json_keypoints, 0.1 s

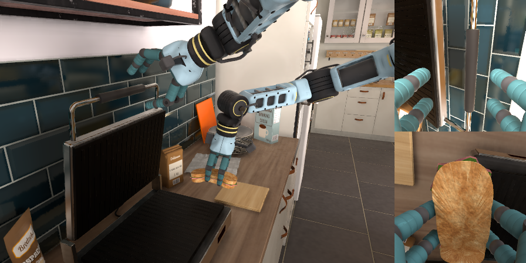R 566 -107 161, 19 5 -98, -11 99 2, 43, tips 18 -28 131, 19 31 132, -19 29 131, -19 -28 131. L 655 100 452, 87 -5 -49, 49 -2 87, 61, tips 19 39 131, 19 -39 131, -19 -39 131, -19 38 131. Camera 342 596 540, 36 -88 -31, -93 -37 -1
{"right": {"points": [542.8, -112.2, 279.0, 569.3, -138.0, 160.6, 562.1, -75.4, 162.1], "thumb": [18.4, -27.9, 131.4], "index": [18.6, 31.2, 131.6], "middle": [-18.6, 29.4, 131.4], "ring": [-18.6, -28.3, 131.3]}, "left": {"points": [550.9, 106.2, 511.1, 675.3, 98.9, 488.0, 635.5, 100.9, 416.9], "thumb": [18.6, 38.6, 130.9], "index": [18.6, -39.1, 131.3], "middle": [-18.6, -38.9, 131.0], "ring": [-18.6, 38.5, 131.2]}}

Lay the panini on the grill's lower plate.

{"right": {"points": [571.4, -55.8, 275.2, 605.9, -70.4, 158.7, 595.2, -23.9, 159.5], "thumb": [18.4, -24.3, 130.5], "index": [18.6, 26.5, 131.2], "middle": [-18.6, 24.2, 130.5], "ring": [-18.6, -24.2, 130.4]}, "left": {"points": [550.7, 106.7, 511.2, 675.2, 99.3, 488.2, 635.2, 101.3, 416.8], "thumb": [18.6, 38.8, 130.9], "index": [18.6, -39.5, 131.3], "middle": [-18.6, -39.3, 131.0]}}
